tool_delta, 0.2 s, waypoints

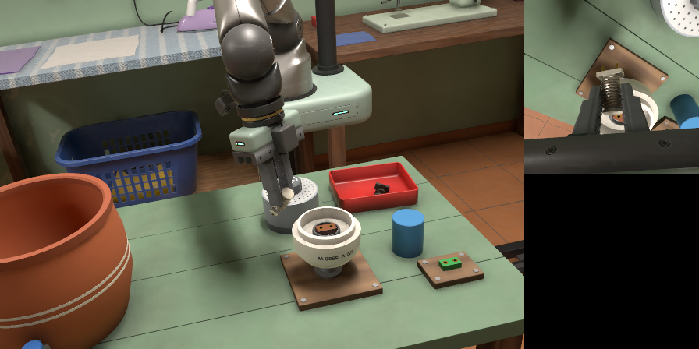R -13 415 708, 12 98 -12, 66 1 75, 19. Camera 551, -5 47 88, 99 10 0

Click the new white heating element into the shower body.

R475505488510476534482
